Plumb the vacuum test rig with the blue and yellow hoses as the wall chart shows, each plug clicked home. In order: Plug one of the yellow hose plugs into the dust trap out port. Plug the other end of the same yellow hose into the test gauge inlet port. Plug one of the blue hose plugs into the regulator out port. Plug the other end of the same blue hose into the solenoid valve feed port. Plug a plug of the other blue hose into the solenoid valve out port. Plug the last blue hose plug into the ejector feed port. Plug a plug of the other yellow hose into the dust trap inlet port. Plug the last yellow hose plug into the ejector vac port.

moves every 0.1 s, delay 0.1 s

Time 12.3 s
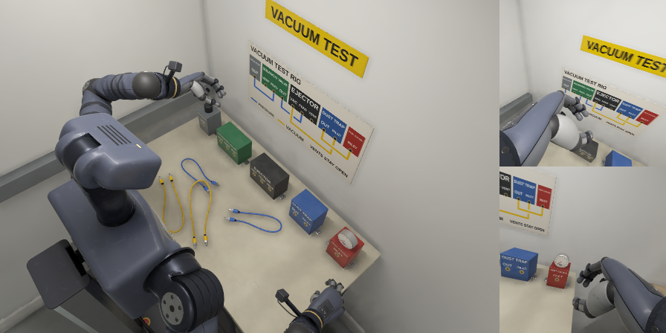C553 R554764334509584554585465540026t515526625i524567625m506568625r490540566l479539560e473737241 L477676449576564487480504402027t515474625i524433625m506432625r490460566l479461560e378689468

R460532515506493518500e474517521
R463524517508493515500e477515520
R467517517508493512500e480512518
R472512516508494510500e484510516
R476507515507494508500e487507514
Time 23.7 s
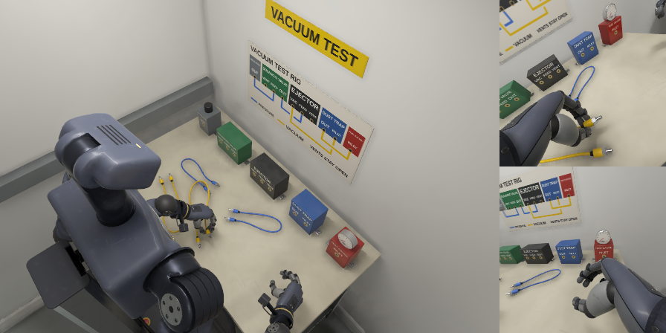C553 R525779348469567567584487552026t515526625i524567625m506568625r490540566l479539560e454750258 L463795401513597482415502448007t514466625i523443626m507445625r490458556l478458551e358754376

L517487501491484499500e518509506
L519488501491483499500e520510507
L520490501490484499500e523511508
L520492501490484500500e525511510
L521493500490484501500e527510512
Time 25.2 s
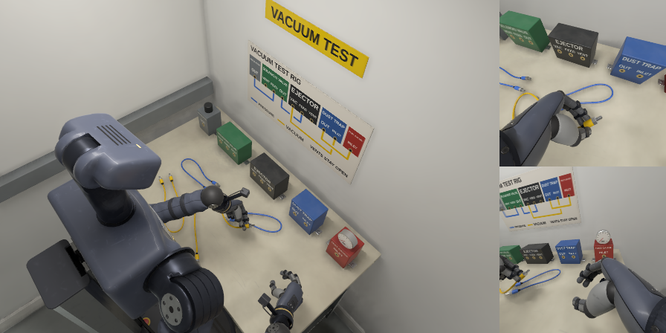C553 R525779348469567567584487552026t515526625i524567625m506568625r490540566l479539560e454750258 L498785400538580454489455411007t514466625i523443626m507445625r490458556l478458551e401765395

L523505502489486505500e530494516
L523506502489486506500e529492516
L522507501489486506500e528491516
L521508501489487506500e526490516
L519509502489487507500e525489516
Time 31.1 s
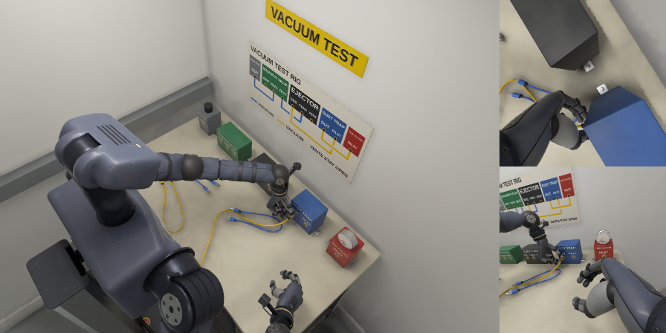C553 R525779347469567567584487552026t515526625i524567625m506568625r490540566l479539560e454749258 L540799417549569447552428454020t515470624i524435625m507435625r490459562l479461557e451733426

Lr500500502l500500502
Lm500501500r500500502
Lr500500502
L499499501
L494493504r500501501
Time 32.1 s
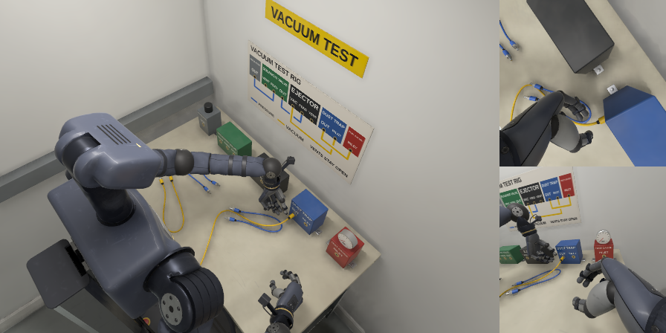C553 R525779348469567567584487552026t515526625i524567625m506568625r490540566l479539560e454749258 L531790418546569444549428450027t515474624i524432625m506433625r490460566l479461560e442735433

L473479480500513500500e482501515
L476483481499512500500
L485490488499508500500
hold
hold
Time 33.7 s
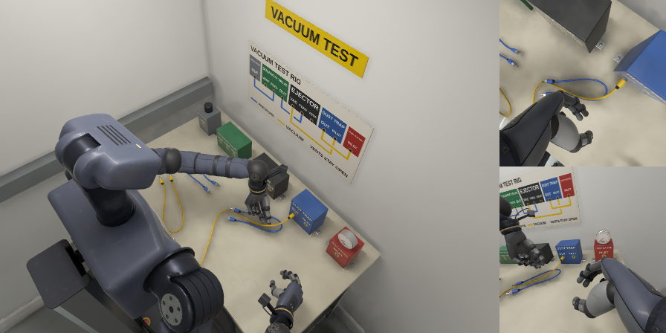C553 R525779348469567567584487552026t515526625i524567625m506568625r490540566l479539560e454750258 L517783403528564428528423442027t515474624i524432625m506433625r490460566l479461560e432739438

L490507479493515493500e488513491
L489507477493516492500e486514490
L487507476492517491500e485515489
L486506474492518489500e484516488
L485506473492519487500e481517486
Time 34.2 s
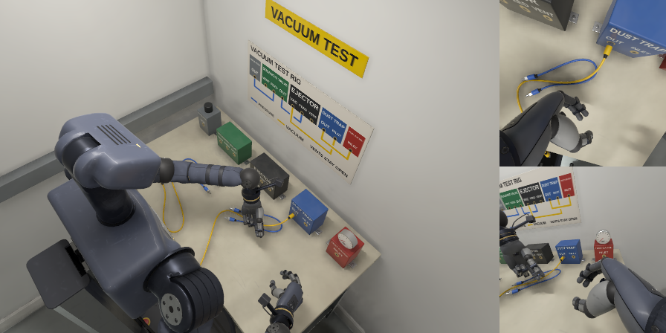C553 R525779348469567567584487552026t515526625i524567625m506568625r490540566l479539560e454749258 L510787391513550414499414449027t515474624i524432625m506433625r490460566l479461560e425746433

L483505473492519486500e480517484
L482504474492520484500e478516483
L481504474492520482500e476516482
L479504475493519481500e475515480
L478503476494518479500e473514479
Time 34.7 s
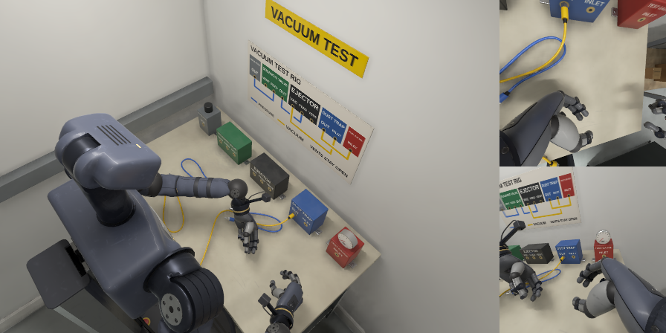C553 R525779348469567567584487552026t515526625i524567625m506568625r490540566l479539560e454750258 L500789376492536407458414470027t515474624i524432625m506433625r490460566l479461560e414755424

L478502477495517477500e471513478
L478502479496516476500e471511477
L478502481497515475500e470509476
L477502482499513474500e469508475
L477503484500512474500e467506475
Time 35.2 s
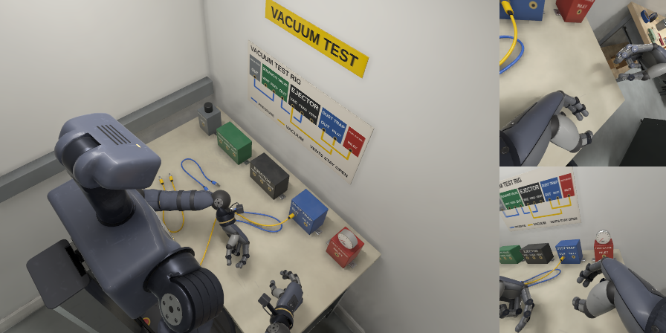C553 R525779347469567567584487552026t515526625i524567625m506568625r490540566l479539560e454749258 L488790366480536409423437492027t515474624i524432625m506433625r490460566l479461560e398761412

L477503486502511474500e468503475
L477503489504509473500e467500474
L477504491506507473500e467498474
L478505492508506474500e468496475
L479505493509506476500e469494475
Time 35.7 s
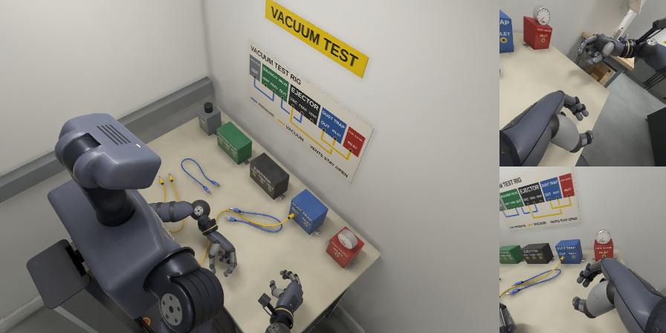C553 R525779348469567567584487552026t515526625i524567625m506568625r490540566l479539560e454749258 L475792359486552416401486508027t515474624i524432625m506433625r490460566l479461560e380763398

L479504495511505477500e470492476
L480504497512503477500e470491477
L480505499513503479500e471489478
L480505501514503480500e473487478
L480504502515502482500e474485479
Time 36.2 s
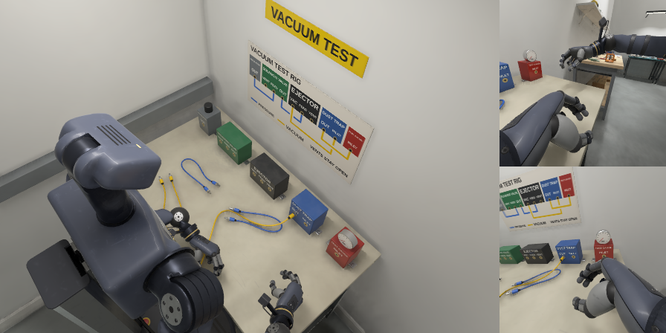C553 R525779348469567567584487552026t515526625i524567625m506568625r490540566l479539560e454750258 L465795358507571430405525517027t515474624i524432625m506433625r490460566l479461560e364758386

L481504502516501484500e475485481
L482503503516502485500e477484483
L483503504516502487500e480484484
L484502505516502488500e481484485
L484502505516502489500e482485487
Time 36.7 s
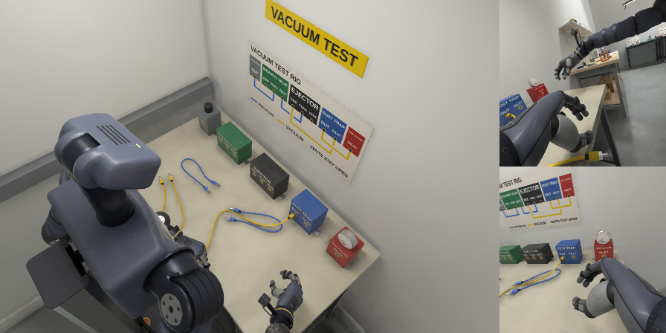C553 R525779347469567567584487552026t515526625i524567625m506568625r490540566l479539560e454749258 L456798360527584453416544530027t515474624i524432625m506433625r490460566l479461560e351749376

L485502505515501491500e484485489
L486501506513501493500e486485490
L487500505512502494500e489486491
L489500505511502495500e490488492
L491500504510501496500e491490493
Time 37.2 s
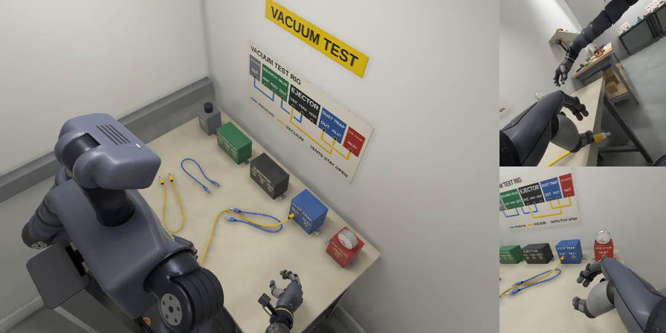C553 R525779347469567567584487552026t515526625i524567625m506568625r490540566l479539560e454749258 L448798364539588474424547545027t515474624i524432625m506433625r490460566l479461560e342741370

L492500503509501496500e492491494
L493500503507501497500e494492495
L495500503505501498500e496494497
L497500502
L499500501501500500500
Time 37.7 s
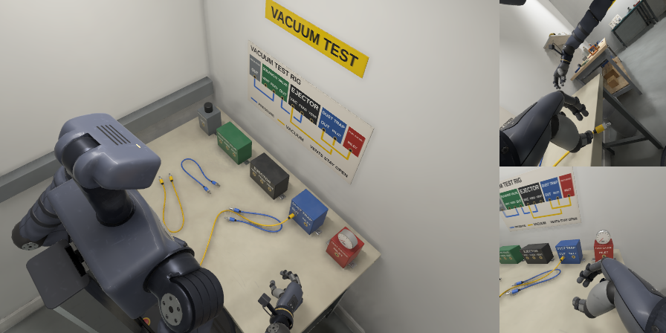C553 R525779347469567567584487552026t515526625i524567625m506568625r490540566l479539560e454749258 L445798366544589485427545552027t515474624i524432625m506433625r490460566l479461560e339737367

hold
hold
hold
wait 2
L505513495505496497500
L510526491509493494500
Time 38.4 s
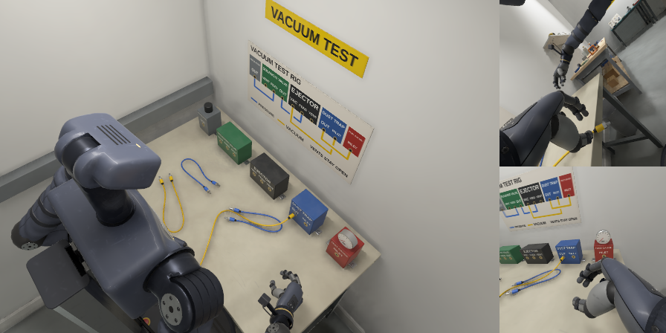C553 R525779348469567567584487552026t515526625i524567625m506568625r490540566l479539560e454749258 L445799366545588487427545552027t515474624i524432625m506433625r490460566l479461560e338736367

L511527491510491492500e508503489
L511522495509491492500e506505497
L508517499506495496500e506506500
L506512501e506507500
Le504504500
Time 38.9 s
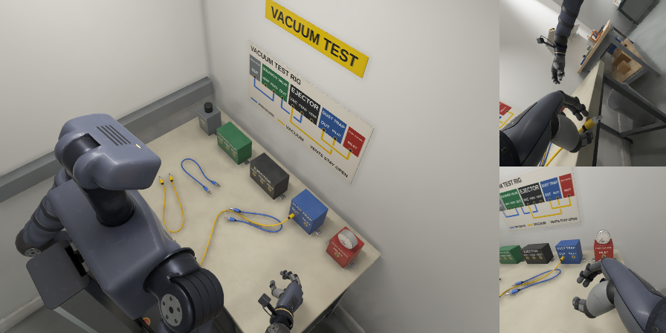C553 R525779347469567567584487552026t515526625i524567625m506568625r490540566l479539560e454749258 L451811364554584505425545549027t515474624i524432625m506433625r490460566l479461560e342738362

L501501500
hold
hold
L500500500
hold
hold
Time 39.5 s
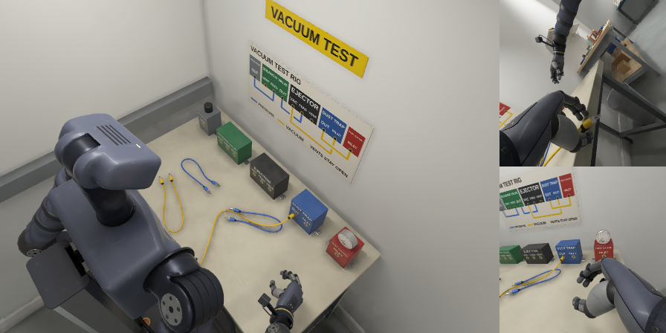C553 R525779348469567567584487552026t515526625i524567625m506568625r490540566l479539560e454750258 L451812364554584505426545549027t515474624i524432625m506433625r490460566l479461560e343740362

Lt500496500i500504500m500505500
hold
Lt500496500i500504500m500506499
Lt500497500i500504500m500506499
Lt500497500i500504500m500505500
Lt500497500i500504500m500504500
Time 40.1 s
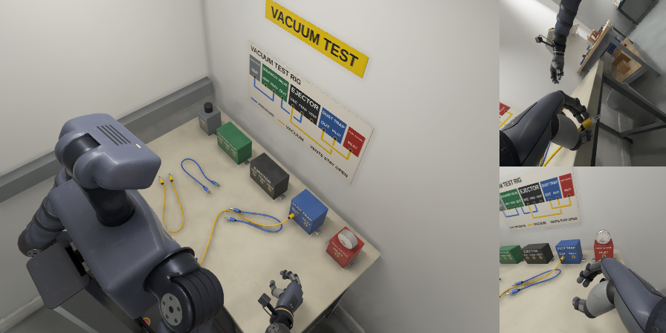C553 R525779348469567567584487552026t515526625i524567625m506568625r490540566l479539560e454750258 L451812364554584505426545549017t515470624i524437625m506440625r490460566l479461560e343740362

Lt500497500i500505500m500504500
Lt500496500i500505500m500505500
Lt500501500i499500500m500505500
Lt500499500i500501500m500501500
Lt501490497i499506498m499504497r500500499l500500499
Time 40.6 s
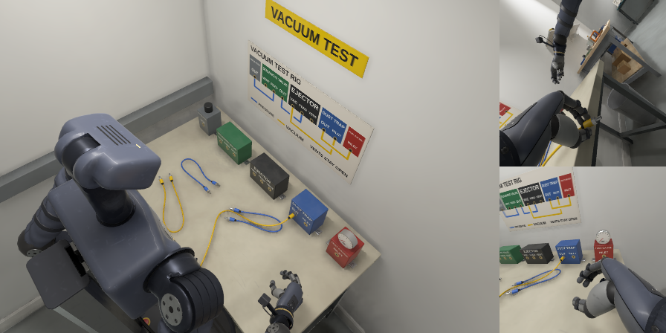C553 R525779347469567567584487552026t515526625i524567625m506568625r490540566l479539560e454750258 L452811364555584505426545549011t515468625i524442626m507443626r490460566l479461560e343739362

Lt502480493i498510496m499508495r500500497l501500497
Lt502475491i497513495m499512494
Lr500500497l501500497
Lr500500497l500500497
Lr500500497
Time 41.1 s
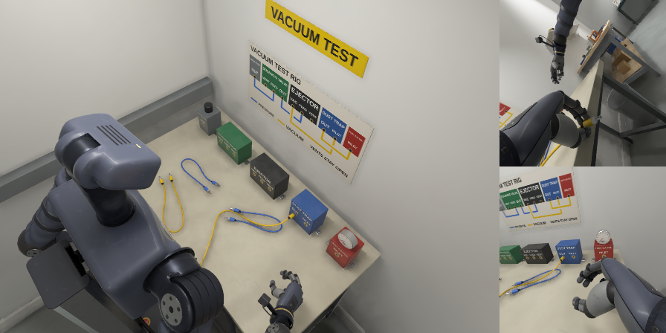C553 R525779347469567567584487552026t515526625i524567625m506568625r490540566l479539560e454750258 L451811364555584505426545549008t515466624i523442625m506444625r490460563l479461557e343739362

Lt503477491m499512494r500500497l500500498
Li498514495r500500497l500499498
hold
Lr500499498l500499498
hold
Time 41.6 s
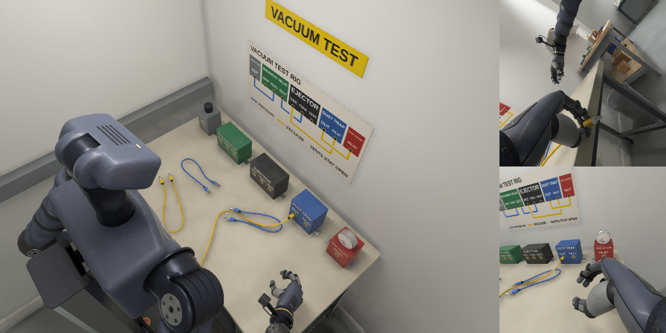C553 R525779347469567567584487552026t515526625i524567625m506568625r490540566l479539560e454750258 L451811364555584505426545549008t515466624i523442626m507444625r491460558l479460553e343739362

hold
Lt503476491r499499499l500499499
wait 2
L501496502496499501500m498513494r500498499
L503490504492498502500
L506487506488498503500
L507488506484497504500
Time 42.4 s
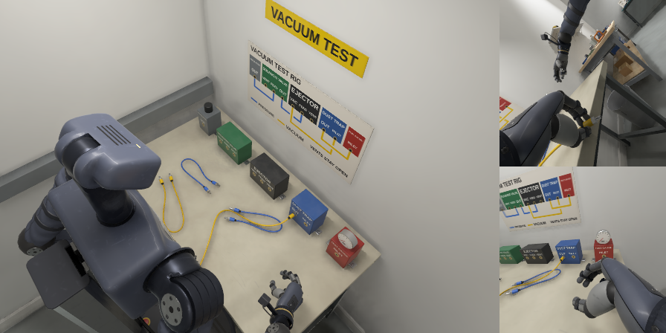C553 R525779347469567567584487552026t515526625i524567625m506568625r490540566l479539560e454750258 L452809365553585500424547544007t515466624i523442626m505445625r490457556l478458551e343740363

L508488508482496504500
L510487509482496504500
L513485511482496505500
L516485514482495506500
L519484516483495506500
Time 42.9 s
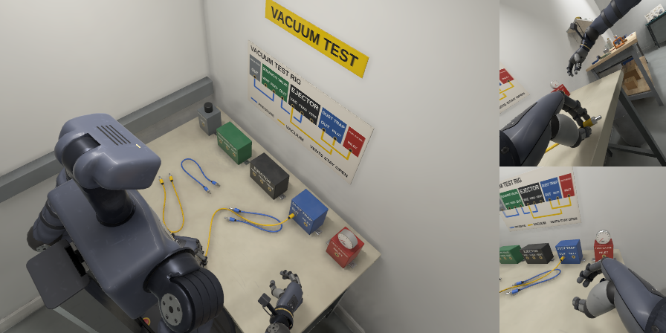C553 R525779347469567567584487552026t515526625i524567625m506568625r490540566l479539560e454750258 L458801369546585475417551522007t515466624i523442626m505445625r490457556l478458551e346744368

L521484517483494507500
L523484518483494507500e518516514
L525485519484493508500e520517517
L526485521484492508500e523517517
L528485523485492509500e525516519
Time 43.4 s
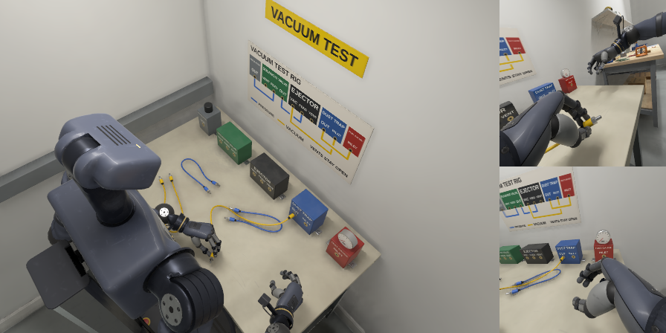C553 R525779347469567567584487552026t515526625i524567625m506568625r490540566l479539560e454750258 L470793378539580454409542497007t515466624i523442626m505445625r490457556l478458551e355752374

L530485523486491509500e528516520
L530485523487490510500e528514522
L527486521489489511500e525511522
L523488518491488510500e521508518
L514492511494492506500e512505510
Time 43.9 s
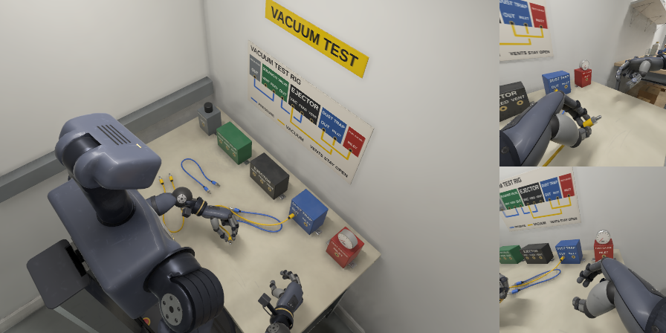C553 R525779348469567567584487552026t515526625i524567625m506568625r490540566l479539560e454749258 L485785389534574442406522472007t515466624i523442626m505445625r490457556l478458551e369760386

hold
hold
hold
hold
hold
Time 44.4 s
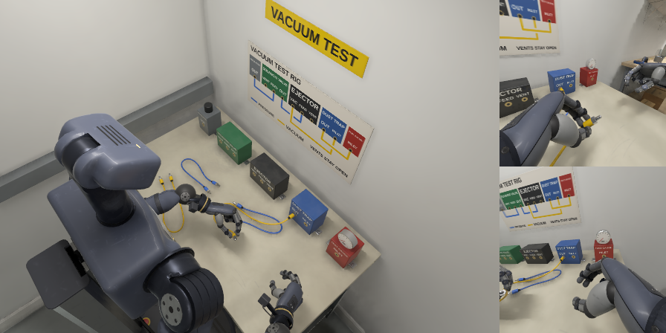C553 R525779347469567567584487552026t515526625i524567625m506568625r490540566l479539560e454750258 L487784391535573441407517467007t515466624i523442626m505445625r490457556l478458551e373761388

hold
B502500494
B506500481
B511500464
L502501500 B516499448
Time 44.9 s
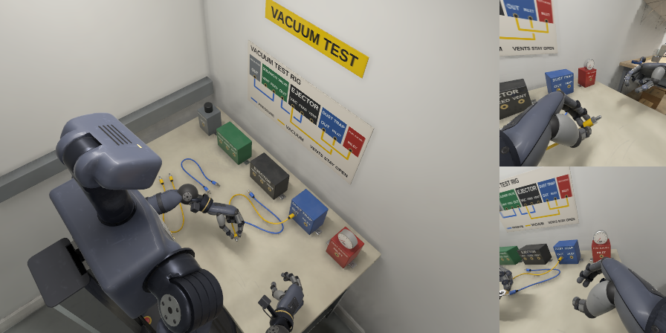C553 R526779345471567568586487549026t515526625i524567625m506568625r490540566l479539560e453750258 L490783390533573440406518470007t515466624i523442626m505445625r490457556l478458551e374761390

R502501500 B519499436
B521499431
R500500499 B522498429
B521498431
B518499441
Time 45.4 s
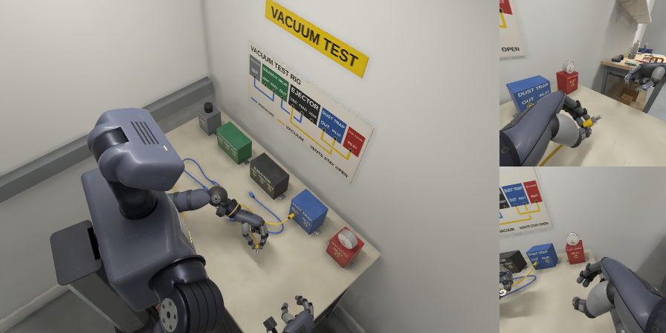C553 R535779326488567573595487528026t515526625i524567625m506568625r490540566l479539560e444749258 L510784378518573434402517493007t515466624i523442626m505445625r490457556l478458551e396761404

B514499455
B510499469
hold
R499499501 L498499501
hold
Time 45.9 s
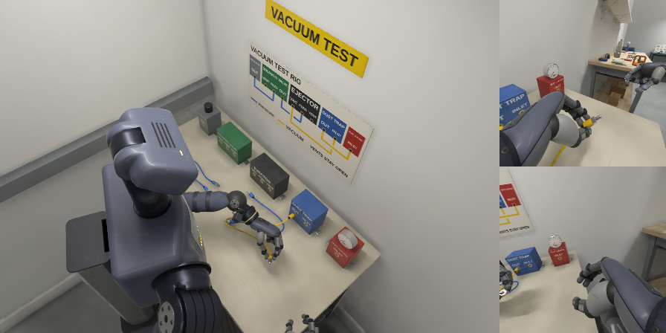C553 R538780316497567574598487516026t515526625i524567625m506568625r490540566l479539560e438749260 L519784370509573433402517505007t515466624i523442626m505445625r490457556l478458551e412761411

hold
hold
hold
hold
hold
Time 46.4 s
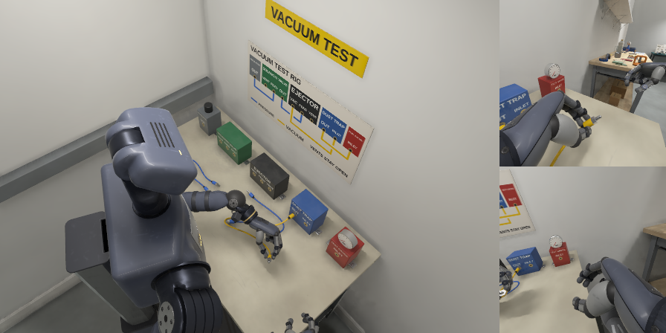C553 R538779316496567574598487516026t515526625i524567625m506568625r490540566l479539560e438750260 L519784371510573433402517504007t515466624i523442626m505445625r490457556l478458551e411761411

L502500499499493504500e499500497
L505501498499486509500e500501493
L507501498499484511500e502501490
L508501497498484510500e504502488
L509501497498484510500e506502487
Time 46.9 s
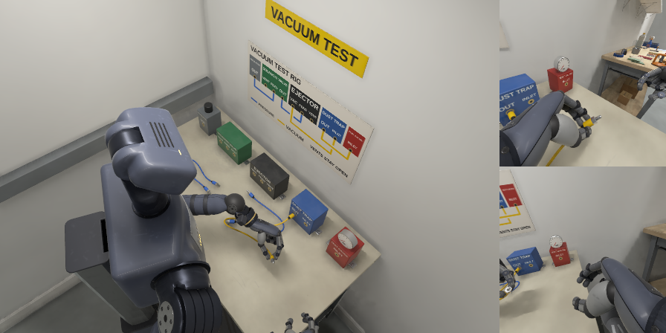C553 R538779316496567574598487517026t515526625i524567625m506568625r490540566l479539560e438750260 L521784370513574433401506488007t515466624i523442626m505445625r490457556l478458551e412762409

L509501497498484510500e508503486
L510500497498484510500e510503487
L511501497497484510500e513503488
L512501496497483510500e515503490
L512502496497484510500e517504492
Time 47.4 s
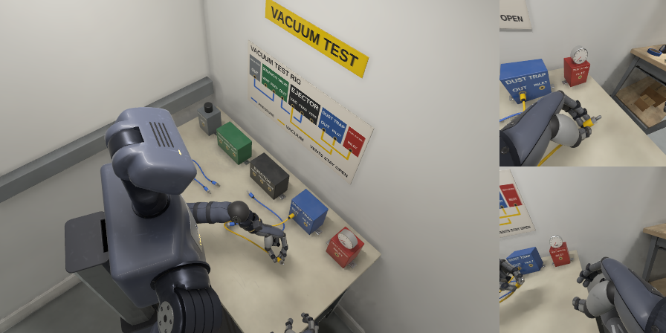C553 R538779316496567574598487516026t515526625i524567625m506568625r490540566l479539560e438749260 L527785368520573435411485456007t515466624i523442626m505445625r490457556l478458551e416763402

L512502496497484510500e520504494
L513502496496484510500e522503495
L513502496496484510500e524502497
L514502495496484510500e526502499
L514502495496484509500e527501500
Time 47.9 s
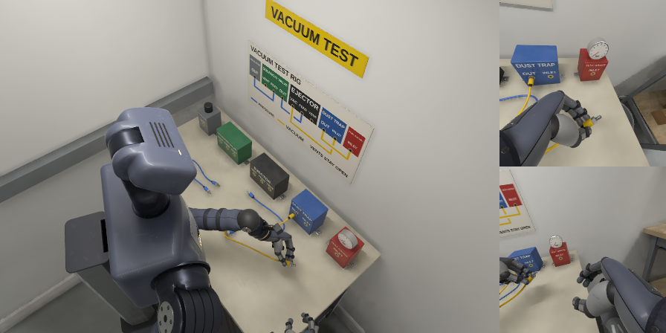C553 R538779316496567574598487516026t515526625i524567625m506568625r490540566l479539560e438749260 L534786366525573437433467434007t515466624i523442626m505445625r490457556l478458551e427765399

L514502496495484509500e527500501
L513502496495484510500e528500502
L513503496495484510500e529499503
L513503496495484509500e529497503
L514503496494484509500e529496503
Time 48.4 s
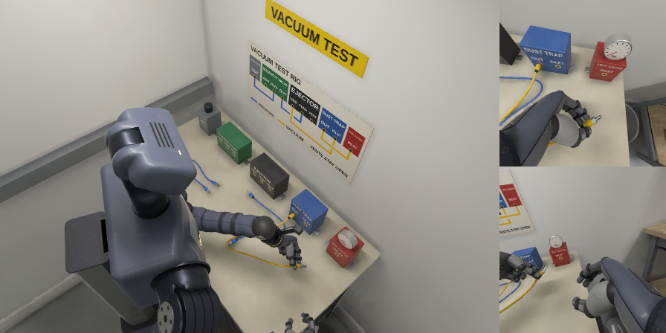C553 R538779316496567574598487516026t515526625i524567625m506568625r490540566l479539560e438750260 L542788364532573439463451422007t515466624i523442626m505445625r490457556l478458551e442765399

L513503496494484509500e529495503
L513504496494485509500e528494504
L512504496493485509500e526493504
L511504496493484509500e525493504
L511505497493484509500e524492504
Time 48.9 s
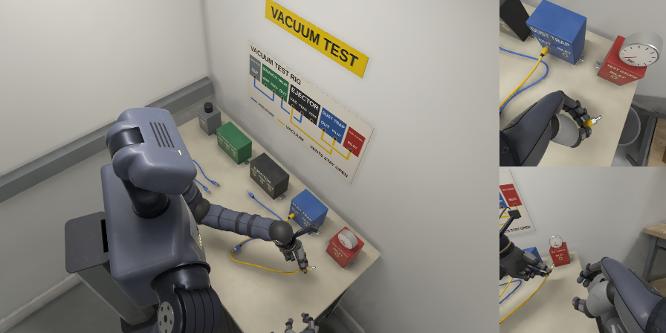C553 R538779316496567574598487516026t515526625i524567625m506568625r490540566l479539560e438750260 L549790362537571441496438422007t515466624i523443626m505445625r490457556l478458551e457762401

L510505498493485509500e522492505
L509505498492485509500e520492506
L508505498492485508500e519492506
L507505498492485508500e517492507
L505506498492485508500e515492507
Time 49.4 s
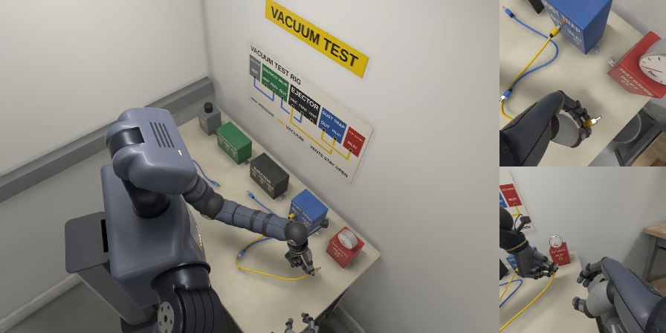C553 R538779316496567574598487516026t515526625i524567625m506568625r490540566l479539560e438750260 L554792360543570443528429435007t515466624i523443626m505445625r490457556l478458551e469758403

L504506498492485509500e514492508
L504505499492486508500e512493508
L502503500495491505500e507496506
hold
L500500500499500500500
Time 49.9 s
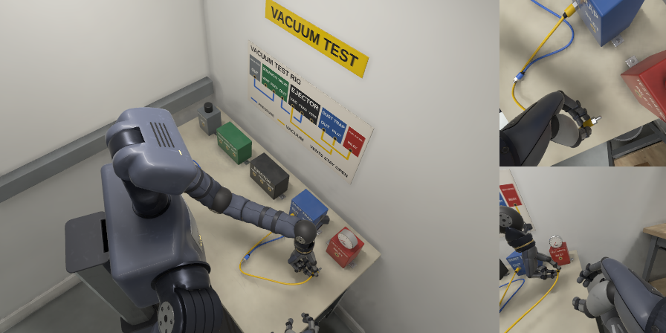C553 R538779316496567574598487516026t515526625i524567625m506568625r490540566l479539560e438750260 L556795360547569445550428452007t515466624i523443626m505445625r490457556l478458551e476754407

hold
hold
hold
hold
hold
hold
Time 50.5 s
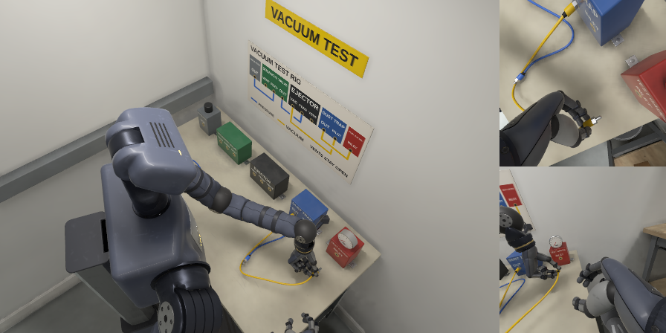C553 R538779316496567574598487516026t515526625i524567625m506568625r490540566l479539560e438750260 L556795359547568444550427453007t515466624i523443626m505445625r490457556l478458551e476754407

L512503510502500498500e509493510
L524507520503499497500e516489516
L529509526503499496500e516488512
L528508524503499496500e513490506
L522504518
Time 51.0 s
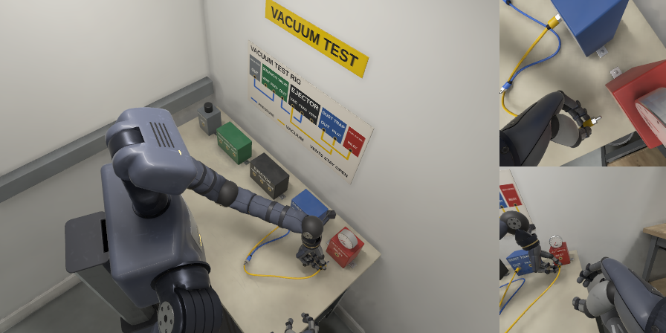C553 R538779316496567574598487516026t515526625i524567625m506568625r490540566l479539560e438750260 L566798368551568447547427450007t515466624i523443626m505445625r490457556l478458551e481750412

L514501512
L509499508
L506500505
L505500504
L504500504e505495505
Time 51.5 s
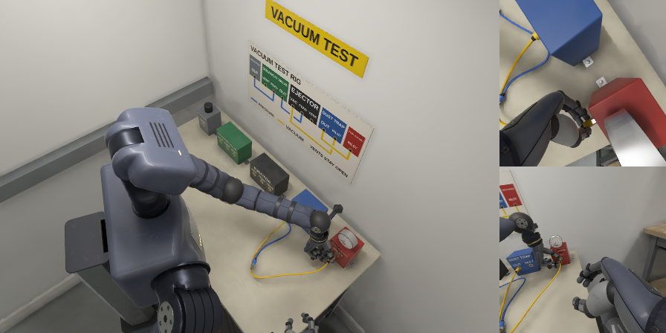C553 R538779316496567574598487516026t515526625i524567625m506568625r490540566l479539560e438750260 L573799373552568448546427450007t515466624i523443626m505445625r490457556l478458551e485747412

L504499504500499500500e505495505
L506499505e505496502
L507499505
L507499506500499500500
L507499506
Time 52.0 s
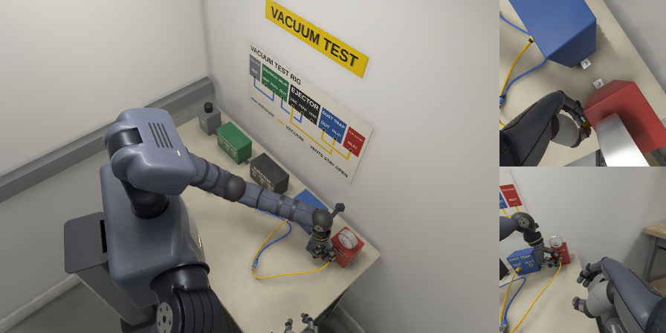C553 R537779316497567574598487516026t515526625i524567625m506568625r490540566l479539560e438750260 L574799374552568448547427450007t514466624i523443626m504445625r490457556l478458551e487745414

L508498507500499500500e506494505
L509498508e506493505
L510499508500499499500
L510499509
L511498509500499499500
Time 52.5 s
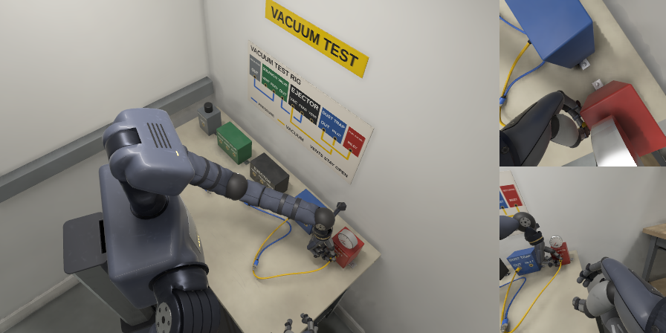C553 R537779316497567574598487516026t515526625i524567625m506568625r490540566l479539560e438749260 L575799375551569448548427451007t512466624i523442626m504445625r490457556l478458551e489743414

hold
hold
hold
hold
L504499503
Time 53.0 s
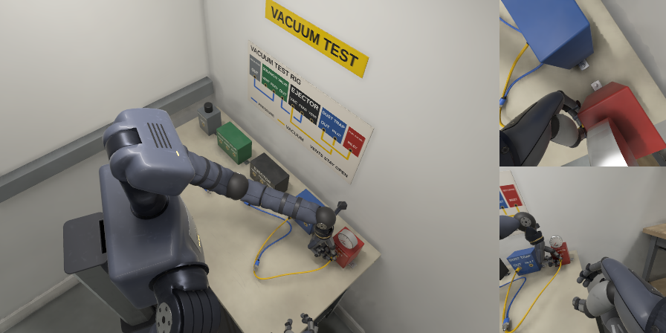C553 R537779316497567574598487516026t515526625i524567625m506568625r490540566l479539560e438749260 L576799376551569448548427451007t512465624i523442626m504444626r490457556l478458551e489743414

L500499500500500500500
L499499499
L498500498
hold
L498499499
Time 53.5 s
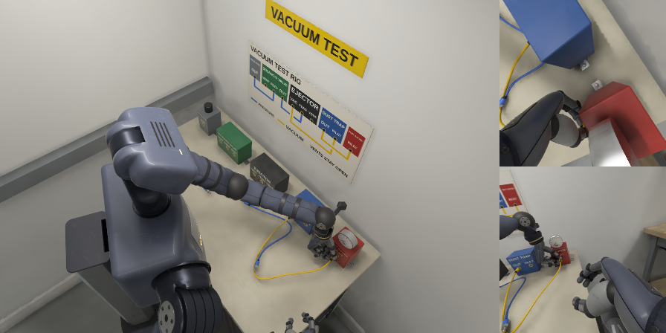C553 R538779317496567574598487517026t515526625i524567625m506568625r490540566l479539560e438749260 L575799375551569448549427451007t513466624i523443626m504444625r490457556l478458551e489744414

hold
L499500498
hold
hold
hold
L499499499t503483494i499508497m501507496r500501502l500501501
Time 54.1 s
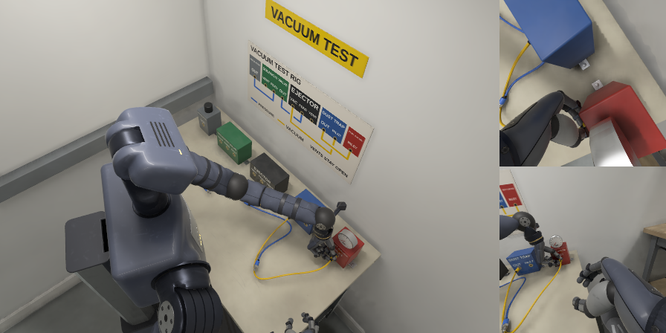C553 R538779316496567574598487517026t515526625i524567625m506568625r490540566l479539560e438749260 L575799375551569448548427451007t514466624i523443626m505445625r490457556l478458551e489744414

L499499500t501497498i500498499m501496499r500501504l501503503
Lt501507500i500491500m501489500r500502508l501502507
L499500500t501509500i500491499m501489500r500501505
Lt500509501i500492500l500500504
Lt500504500i500497500r500500502l500500502
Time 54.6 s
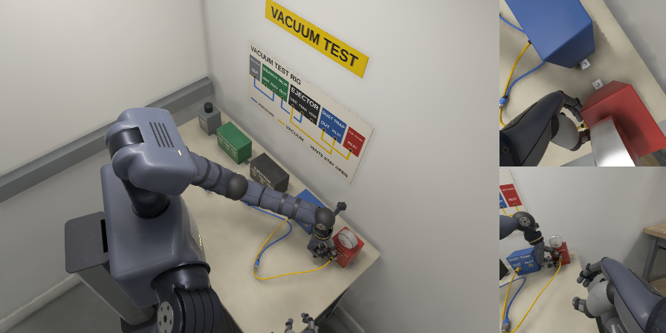C553 R537779316496567574598487516026t515526625i524567625m506568625r490540566l479539560e438749260 L575799375551569448548427451023t515472624i524434625m506434625r490459563l479461558e489744414

hold
Lt500499500i500501500r500500502
hold
L499499500r500501501
L494493503
L488486506500501500500
